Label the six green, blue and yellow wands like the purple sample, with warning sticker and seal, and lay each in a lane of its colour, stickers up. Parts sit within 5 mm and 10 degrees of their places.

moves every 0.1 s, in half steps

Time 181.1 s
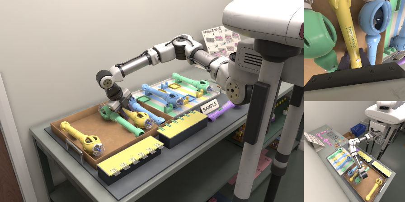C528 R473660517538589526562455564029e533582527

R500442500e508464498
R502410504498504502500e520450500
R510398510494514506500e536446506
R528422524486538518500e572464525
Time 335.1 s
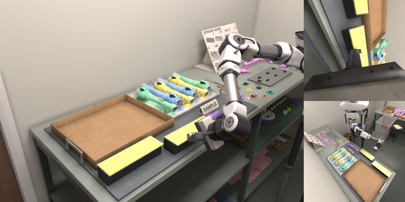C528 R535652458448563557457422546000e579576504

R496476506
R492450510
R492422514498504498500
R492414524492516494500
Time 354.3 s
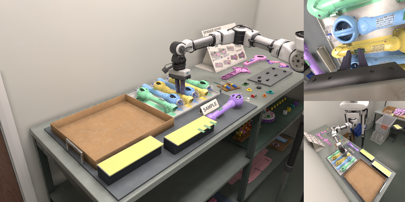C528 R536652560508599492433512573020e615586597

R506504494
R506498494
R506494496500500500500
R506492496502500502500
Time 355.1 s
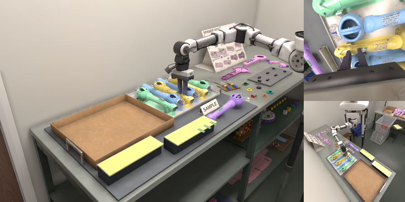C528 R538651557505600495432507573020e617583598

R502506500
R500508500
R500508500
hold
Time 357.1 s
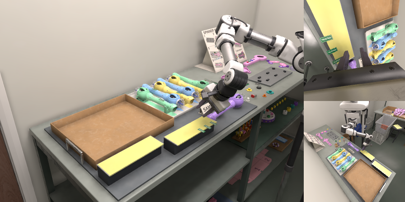C528 R551641488459579545446439558034e585566551

R521496388524500524500e469492336
R521500390524500522500
R519510402522500520500e493516352
R506530446514500512500e499516406
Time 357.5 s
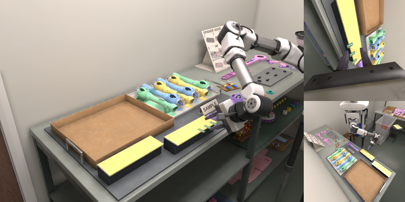C528 R555642466448564557457423547034e580567517

R492546490
R490536510
R496514506498500500500
hold
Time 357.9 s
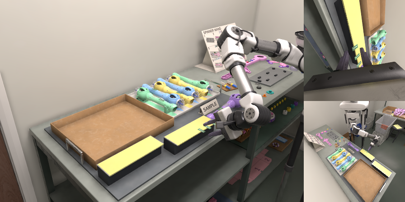C528 R553648467448563558458422546034e579570513

R500500500
hold
hold
hold
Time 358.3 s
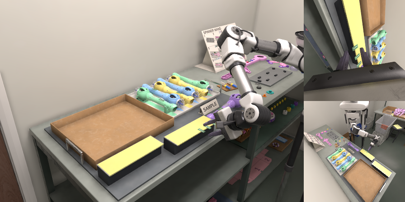C528 R553648467448563558458422547034e579570513

R492510510
R484520518
R482522520
R486518516
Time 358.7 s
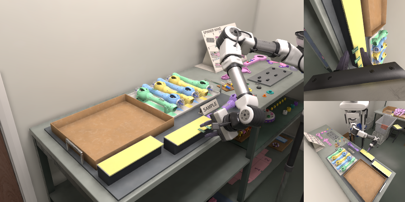C528 R550652470448563558458422547034e579571515

R492510510
hold
hold
R500500500500500500466
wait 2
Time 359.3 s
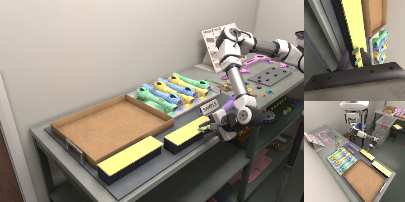C528 R550652471448563558458422547034e578572516

hold
hold
hold
hold
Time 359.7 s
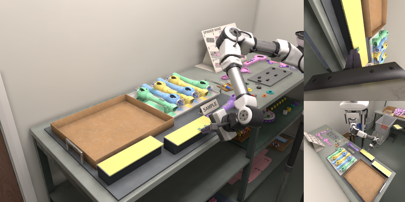C528 R550652471448563558458422547000e578572516

R498500500
hold
hold
hold
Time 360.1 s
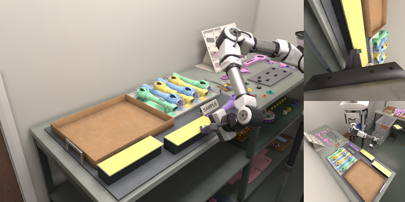C528 R549652471448563558458422547000e578572516

R496476504
R492448510
R492422516496506498500
R494414528492516492500
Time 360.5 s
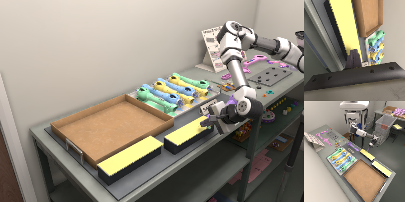C528 R548645472448563558458422547000e580566520

R494444560478540484500
R493486592462566478500
R489508608454580480500
R487508610454584486500
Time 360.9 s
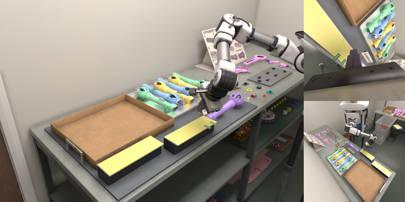C528 R547636490482582554476443579000e583563541

R487506610458586494500
R483504614462588500500
R479504616470590506500
R477502618476592508500
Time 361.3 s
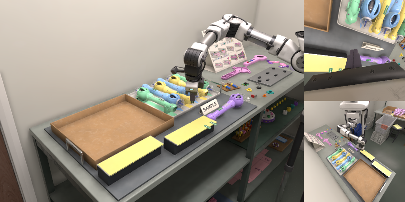C528 R543637514510595529533469589000e592567567

R475502618484590510500
R473502620490590510500
R473502622496590506500
R473500622498592504500
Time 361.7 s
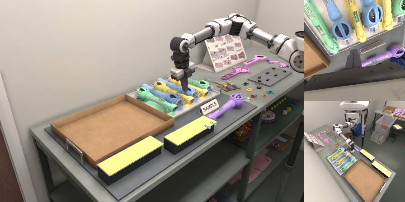C528 R538637540517598510584480550000e603569583

R473500622500592504500e532514538
R471500622502590502500
R471502622502590502500
R469502620502590504500
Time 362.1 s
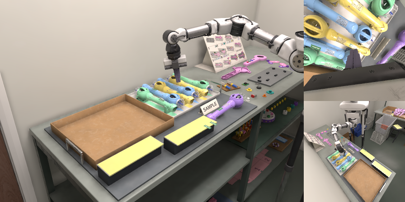C528 R532637567518598497597482485000e609572589

R469502622504590504500
R471504614504584506500
R479524584504562506500
R486542550504536504500
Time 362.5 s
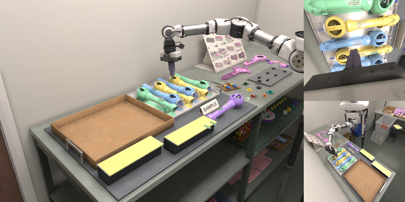C528 R527639590511599490573485433000e610575591

R492534520502516502500
R498516504
hold
R500500500
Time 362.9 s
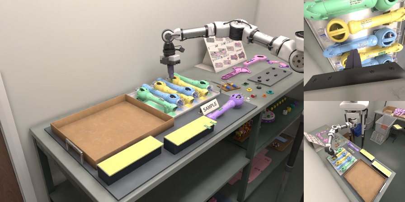C528 R526644593509599490568486428000e610578592

hold
hold
hold
R500508502
R500518506502498502500
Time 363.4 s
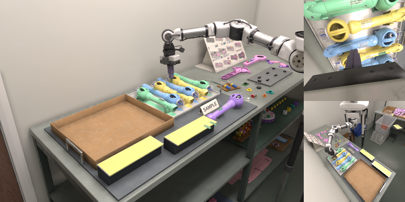C528 R526644593509599490568486428000e610578592

R496520508508498508500
R492516510516500516500
R488514512522500520500
R488514512522500520500
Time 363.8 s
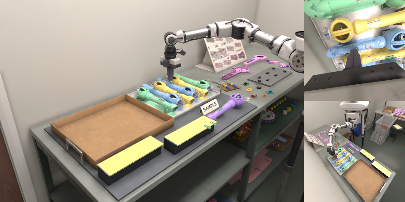C528 R524648595500600501569501428000e614576594

R490516510516500516500
R494518508508500510500
R496518504
R498516502502500502500
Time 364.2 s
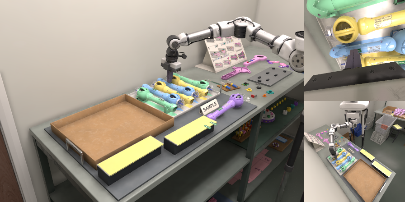C528 R523651597492599508569512428000e616576596

R500512500
hold
hold
hold
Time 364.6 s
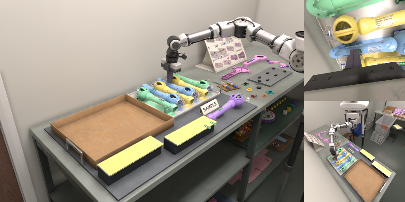C528 R523652597491599509569513428000e616576596

R500502500500500500500
hold
hold
hold
R500500500
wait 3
R500500500500500500510
R500502500500500500507
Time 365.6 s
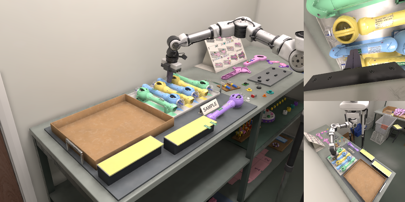C528 R523652597491599509569513428000e616576596

R500506500
R500508498498500498500
R500508498
R498508500
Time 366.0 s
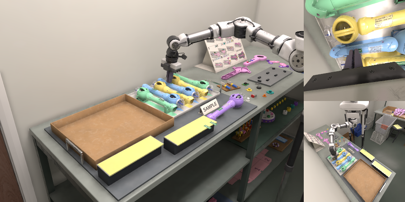C528 R523652597492599508569512428004e616576596

R496506504500500500509
R494506506
R494506506502500500516
R494506506
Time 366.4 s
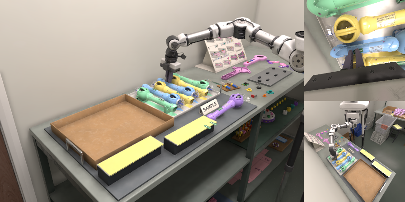C528 R522652598492599509569512428017e615576595

R494506508
R496504506500500500500
R496498506
R496494506500500500500
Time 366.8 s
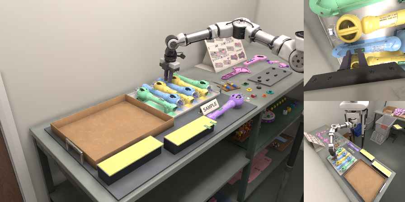C528 R521651599492599509569512428020e614577595

R494494506498500498500
R492496506496500496500
R490500508494500494500
R494504508
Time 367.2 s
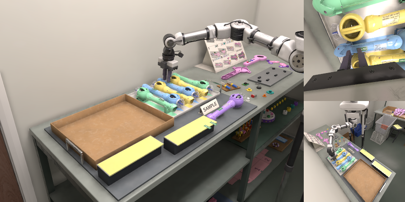C528 R519651600495600505569507428020e612578593

R496506504
R500508502
R500508500
R500506500
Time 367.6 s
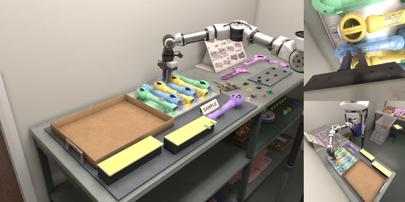C528 R519652601495600505569507428020e611579593

R500506500
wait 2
R500478500
R502452494500496498514
R516446460496474494500
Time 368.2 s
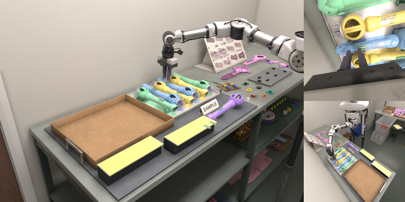C528 R520646599496600505571506430020e611577593

R529462422492450490500
R539480398490432486500
R545494386490424484500
R547500384494422486500
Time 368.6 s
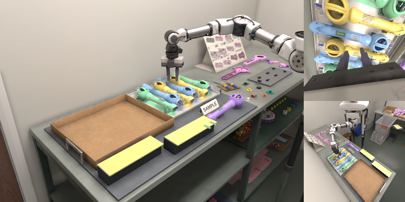C528 R528642577505600499596495474034e613573593

R547500384498422488500
R545498386500420488500
R543500386500420490500
R543500386500422492500
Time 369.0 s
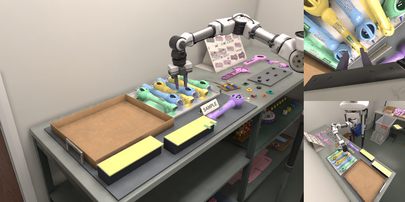C528 R537642552512599505594487532034e610570590

R543500388502422492500
R543498388504422492500
R541498390506422490500
R541500390510422490500
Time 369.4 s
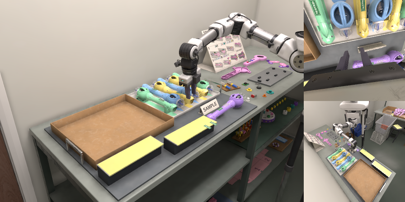C528 R546642528512598516560480577034e603568582

R541500390514422490500
R539498392520422492500
R537498394526422492500
R535496394532422496500
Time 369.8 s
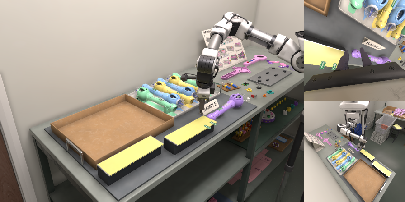C528 R554642505503593538507462592034e591565565

R533496392536422502500
R529494392542424508500e459488360
R527494394546426516500
R523498398544430522500
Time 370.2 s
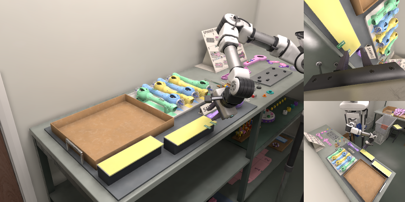C528 R560641482469575558464434566034e582562535

R519504408538436524500
R506526448522460516500
R492546490508484508500
R488538510
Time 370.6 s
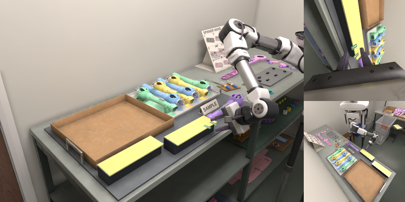C528 R561646473448563558458422546034e581564516

R494516508
hold
hold
hold
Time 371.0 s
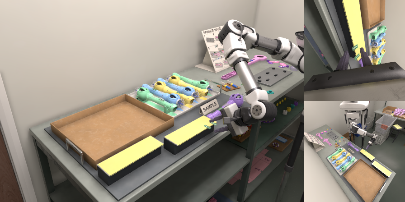C528 R560648474447563558458422546034e580566517

hold
hold
R492510508
R486518516
R484522518
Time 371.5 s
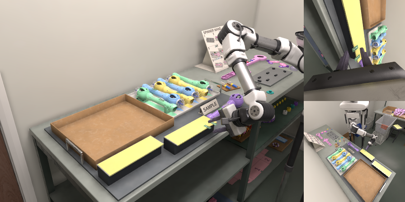C528 R559650475448563558458422546034e580566518

R486518516
R490510510
hold
hold
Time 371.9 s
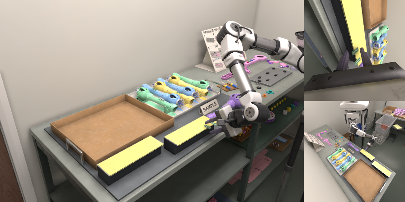C528 R557652478448563558458422546034e580567519

R502500500500500500466
hold
hold
hold
hold
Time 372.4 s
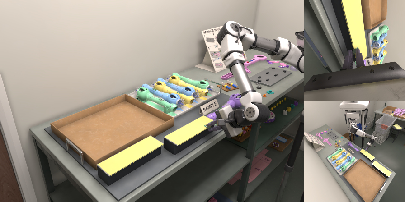C528 R557652477448563558458422546003e580567519

hold
hold
hold
R496478504
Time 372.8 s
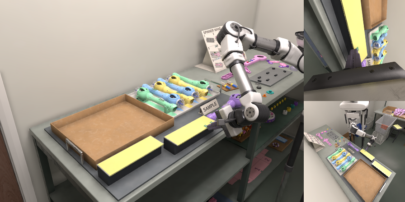C528 R557652478448563558458422546000e580567519

R492452508
R492424512498500498500
R494414524498500496500
R494440560492500492500e525458594
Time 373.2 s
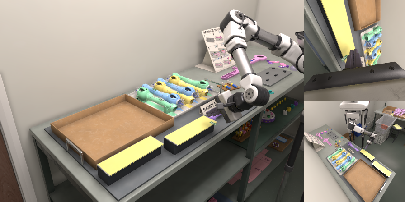C528 R556636482448565556456424548000e583557526

R495478598486500486500e523492642
R495500620482500484500e529526672
R495504622482498484500e547530670
R497504620482500484500e567518653
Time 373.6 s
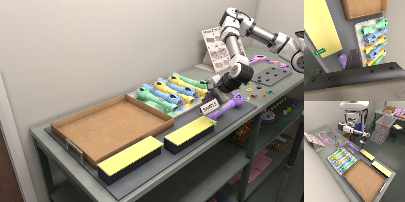C528 R555636507456577547448436556000e591559559

R497504618484500482500e577536647
R497506620484500482500e589544637
R495506622482500484500e603532621
R497502620484500484500e607520601
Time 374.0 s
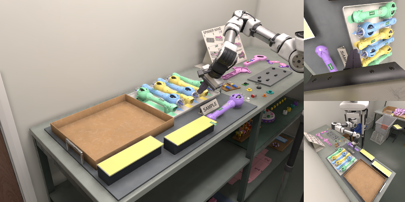C528 R554636529465586537441449563000e610566588

R499502618484500484500e605520583
R497504618484500482500
R495504620482500482500
R497504618482498484500
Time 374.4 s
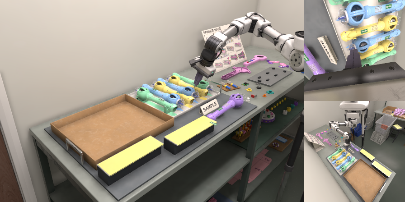C528 R554637558478595524435467569000e631571603

R497502618484498484500
R497502618484500484500
R497506612484500484500
R499526582488498488500
